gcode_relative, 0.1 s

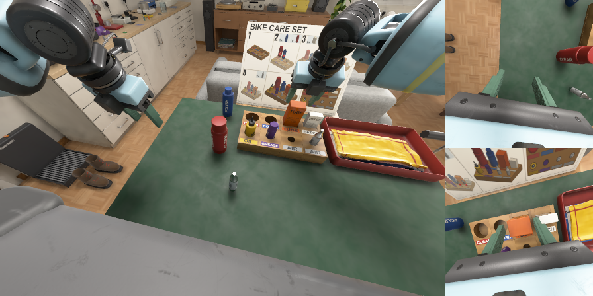R 656 -142 134, 34 0 -94, 0 -100 0, 60. L 446 269 159, 26 -4 -97, -14 -99 0, 60. Base. Head 12 52. Camera 197 16 415, 60 13 -79, 21 -98 0

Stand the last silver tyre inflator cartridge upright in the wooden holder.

T1 G91 G1 X-8.0 Y1.2 Z7.6
T2 G91 G1 X4.8 Y-2.4 Z0.2
